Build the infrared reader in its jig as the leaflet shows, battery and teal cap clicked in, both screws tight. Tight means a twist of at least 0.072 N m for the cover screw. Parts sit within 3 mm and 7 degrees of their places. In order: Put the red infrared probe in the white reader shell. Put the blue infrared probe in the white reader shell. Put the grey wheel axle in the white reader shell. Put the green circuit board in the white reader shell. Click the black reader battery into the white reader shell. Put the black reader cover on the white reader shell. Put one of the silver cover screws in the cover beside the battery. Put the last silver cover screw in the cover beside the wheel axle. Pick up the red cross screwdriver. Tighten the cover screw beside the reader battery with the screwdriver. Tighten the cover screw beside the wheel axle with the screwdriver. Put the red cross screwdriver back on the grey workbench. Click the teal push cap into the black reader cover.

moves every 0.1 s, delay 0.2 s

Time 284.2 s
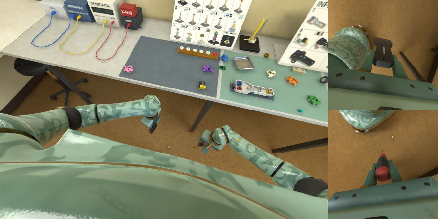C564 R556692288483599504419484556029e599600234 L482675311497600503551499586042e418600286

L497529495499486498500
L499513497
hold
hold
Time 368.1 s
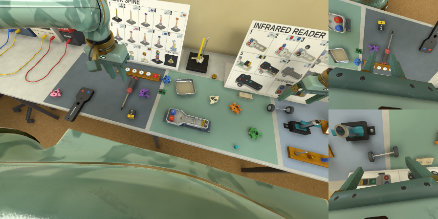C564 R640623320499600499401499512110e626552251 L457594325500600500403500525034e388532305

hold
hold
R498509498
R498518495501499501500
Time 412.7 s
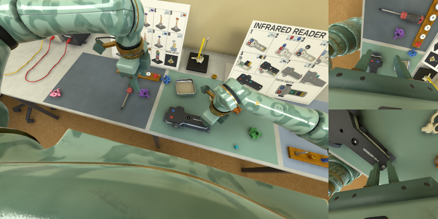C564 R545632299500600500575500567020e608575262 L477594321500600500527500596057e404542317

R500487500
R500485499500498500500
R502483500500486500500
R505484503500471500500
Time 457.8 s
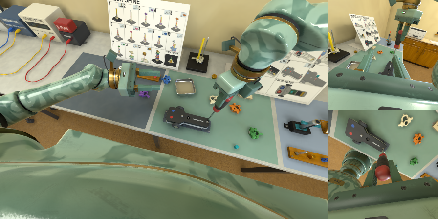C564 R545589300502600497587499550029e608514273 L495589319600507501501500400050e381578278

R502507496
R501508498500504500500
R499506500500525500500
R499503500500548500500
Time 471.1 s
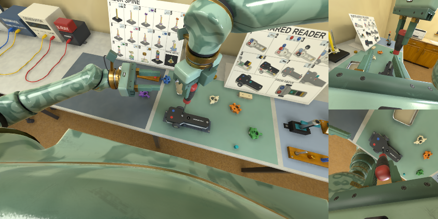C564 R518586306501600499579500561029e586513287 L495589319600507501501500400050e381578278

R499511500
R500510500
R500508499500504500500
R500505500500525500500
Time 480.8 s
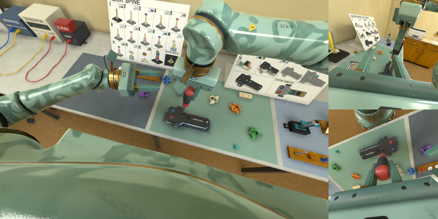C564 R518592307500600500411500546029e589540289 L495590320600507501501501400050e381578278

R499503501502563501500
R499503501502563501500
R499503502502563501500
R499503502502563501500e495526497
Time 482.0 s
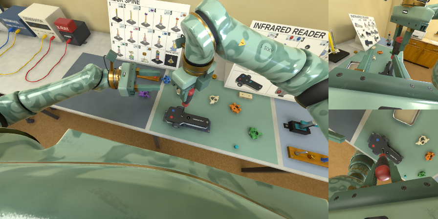C564 R518592306502600499580499560029e584557288 L495589319600507501501501400050e381578278

R499493501502464502500
R499496499501449501500
R499499498500442500500
R500499497500440500500
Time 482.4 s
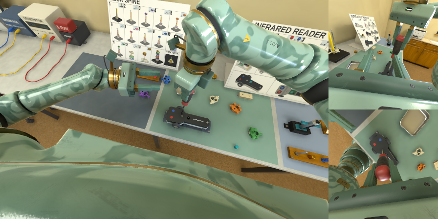C564 R518590306501600501553499585029e585554288 L495589319600507501501500400050e381578278

R500499497500440501500
R501499498500439501500e507485499
R501499498500440500500
R501499498500440500500
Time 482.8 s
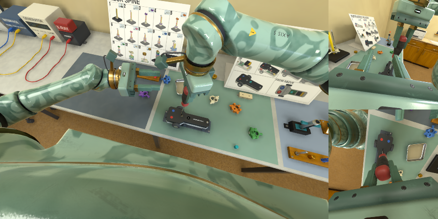C564 R518590305500600501469499595029e588546289 L495589319600507501501500400050e381578278

R502499499500440500500
R502498500500439501500
R502498500500440501500
R502499500501440501500
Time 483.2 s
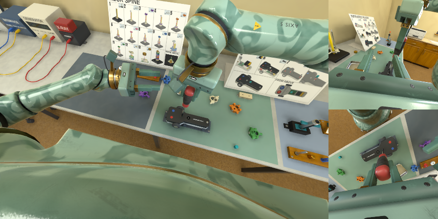C564 R518590305499600501407499537029e589539289 L495590319600507501501500400050e381578278

R502499500501440500500e502487499
R502499500500439500500
R501499501500439500500
R501499502500439501500
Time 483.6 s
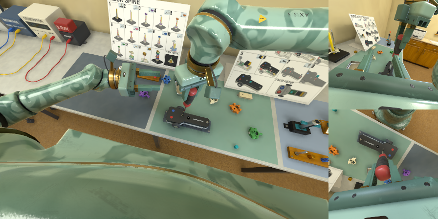C564 R519590305499600500412499452029e590532288 L495589319600507501501500400050e381578278

R501499501500440500500
R500499501500440500500
R500499501500439500500
R499499501500440501500
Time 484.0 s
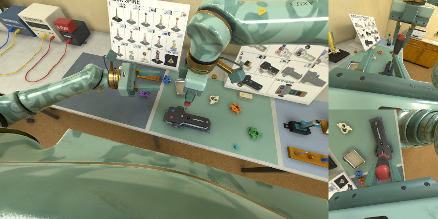C564 R519590306500600499481499402029e589526288 L495589319600507501501500400050e381578278

R499499501500439501500
R499499501500440500500
R499499501500439500500
R498499501500440500500
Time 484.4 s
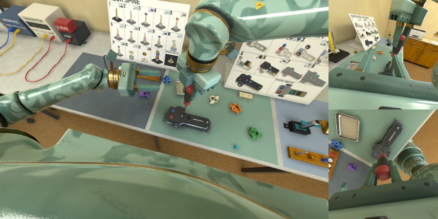C564 R519590307500600499564499423029e588521288 L495589319600507501501500400050e381578278

R498498500500440500500e496494500
R498499499500439500500
R498499498500440501500
R499499499500443501500
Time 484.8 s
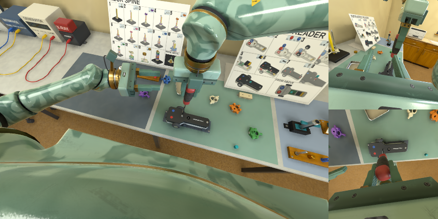C564 R518590307501600500600499500029e585517288 L495590319600507501501500400050e381578278

R500499499501463500500
hold
R500499499500498500500
R500499500
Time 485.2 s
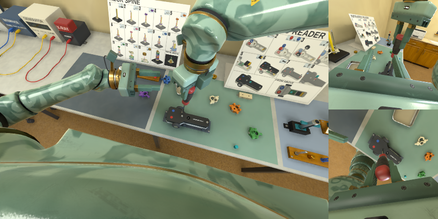C564 R518590307501600501579499561029e584514287 L495590319600507501501500400050e381578278

hold
hold
R501501498
R501503496
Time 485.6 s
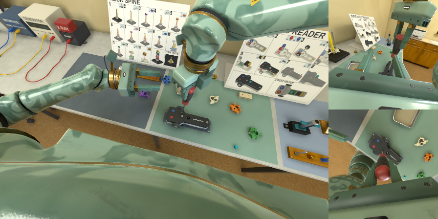C564 R518590307501600501579499561029e584514287 L495590319600507501501500400050e381578278

R501506497499500499500
R500508499499504499500
R500506500500525500500
R500503500501547500500
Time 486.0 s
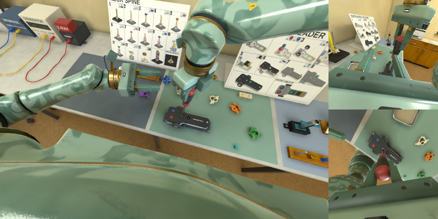C564 R518592306501600500580499561029e584515288 L495590319600507501501500400050e381578278

R500503500501560500500
R499503501500563500500
R499503501500563500500
R499503501500562500500
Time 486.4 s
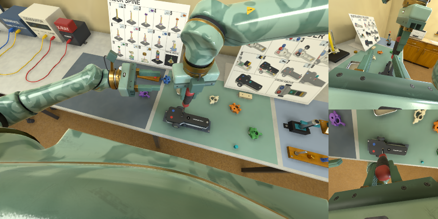C564 R518592306501600499600499498029e585518288 L495590320600507501501500400050e381578278

R499503501501562500500
R499503501501562500500e506517501
R500503501501563500500
R500503501501564501500
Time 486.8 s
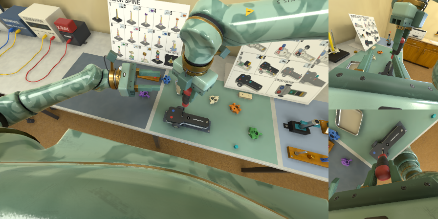C564 R518592306501600498561498421029e585522289 L495590320600507501501500400050e381578278

R500503501501563501500
R499503501501563500500
R499503501501562500500
R499503501501562501500
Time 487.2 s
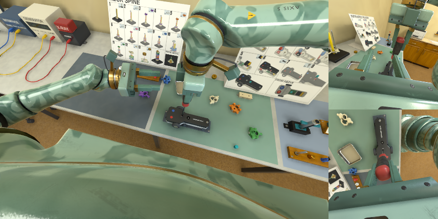C564 R518592307500600498475499403029e587527289 L495589319600507501501501400050e381578278

R500503501501563501500
R500503501501563501500e504523499
R499503501502562501500
R499503501502563501500
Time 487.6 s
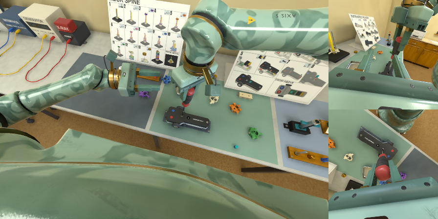C564 R518592307500600499409500459029e588533290 L495589319600507501501501400050e381578278

R499503502502563501500
R499503502502562501500
R499503502502562501500
R499503501502562501500
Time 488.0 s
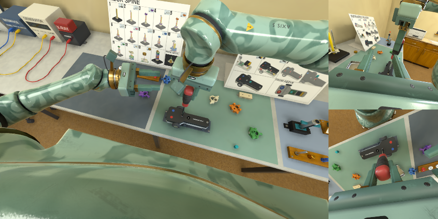C564 R518592307501600500412501547029e588540290 L495589319600507501501501400050e381578278

R499503501502563501500e499526497
R499503501502563501500e499522497
R499503502502563502500
R499503501503563501500
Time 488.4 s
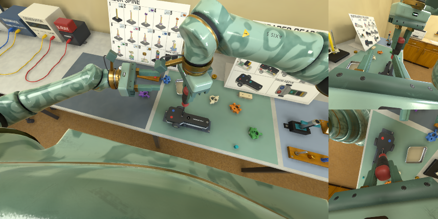C564 R518592307503600499481501598029e586547289 L495589319600507501501500400050e381578278

R498503501503562501500
R498503502502559501500
R499503502502537501500
R499503502502515502500
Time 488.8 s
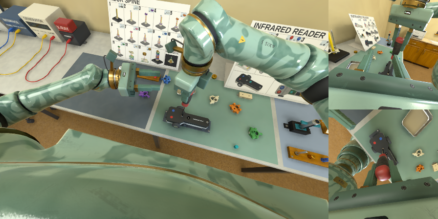C564 R518592306503600499565499576029e585554289 L495589319600507501501501400050e381578278

hold
hold
R499498501502492501500
R499494501502481501500
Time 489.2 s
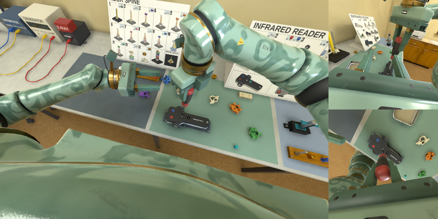C564 R518592307502600499580499559029e584556288 L495589319600507501501501400050e381578278

R498494500501464502500
R498496498501449501500
R500498497500441500500
R500499498500440500500
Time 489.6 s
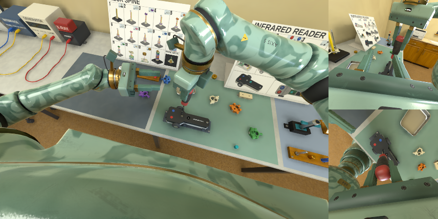C564 R517591306501600500553499585029e585554288 L495589319600507501501500400050e381578278

R500499498500440501500
R501499497500440501500
R502499497500440500500
R502499498500439500500
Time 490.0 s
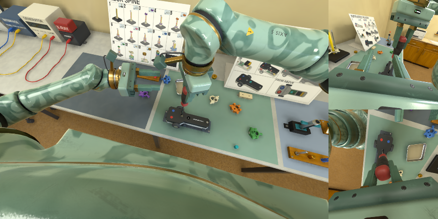C564 R517591306500600501469499595029e587546289 L495589319600507501501500400050e381578278

R501499499500440500500
R502499499500440501500
R502499499500440501500
R503498500500440500500e501487499
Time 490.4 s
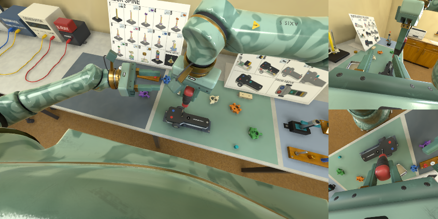C564 R518591305500600501407499536029e589538289 L495589319600507501501500400050e381578278

R502499500500439500500
R502499501500440500500
R502499501500440501500
R502499501500439501500
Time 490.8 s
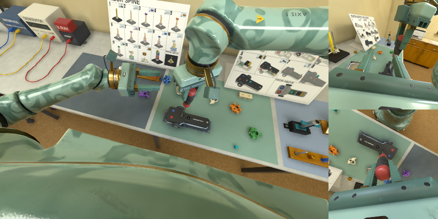C564 R519591305499600500413499452029e590532288 L495589319600507501501500400050e381578278

R501499502500439500500
R500499502500439500500
R500499501500440500500
R500499501500440501500
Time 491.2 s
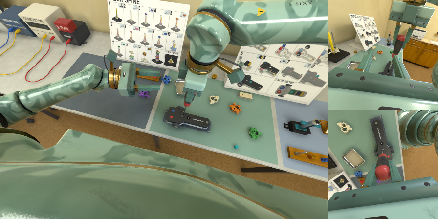C564 R519590306499600499482499402029e589525288 L495589319600507501501500400050e381578278

R499498502500440501500
R498499502500439500500
R498499501500439500500
R498499500500439500500
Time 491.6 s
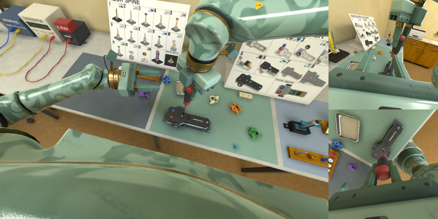C564 R519590307500600499564499423029e587520288 L495589319600507501501500400050e381578278

R498499500500439500500e496493500
R498499499500440500500
R498499499500440500500
R498499499500444500500
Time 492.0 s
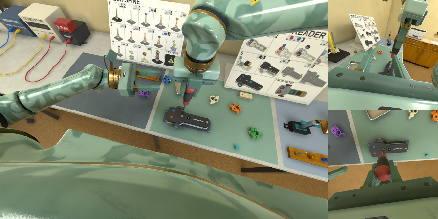C564 R518590307501600499600499501029e585516288 L495589319600507501501500400050e381578278

R499499499500464500500
R499499499500486500500
hold
hold
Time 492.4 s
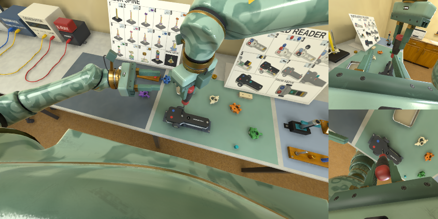C564 R517590307501600500579499561029e583513288 L495589319600507501501500400050e381578278

R502501497
R504502495501501501500
R503506496
R501508498500504500500
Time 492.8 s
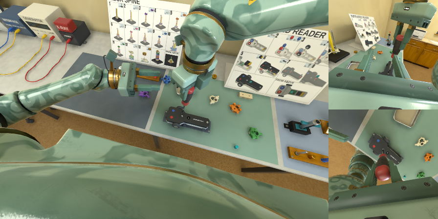C564 R518590306501600500579499561029e583513288 L495589319600507501501500400050e381578278

R500506499500525500500
R500503500500548500500
R500503500500560500500
R500503501500562500500
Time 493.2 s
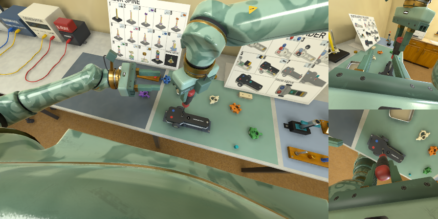C564 R518592306501600501591499541029e585515288 L495589319600507501501501400050e381578278

R499503500500563500500e504514502
R499503500500562500500
R500503501500562500500
R500503501500562501500
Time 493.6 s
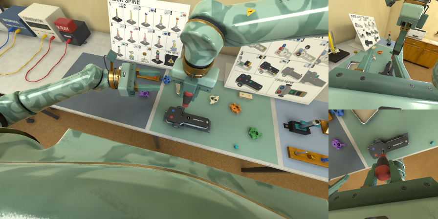C564 R518592306502600500589499454029e585519289 L495590319600507501501500400050e381578278

R500503501500563501500
R500503501500563500500
R500503501500563500500e504519501
R500503500500563500500
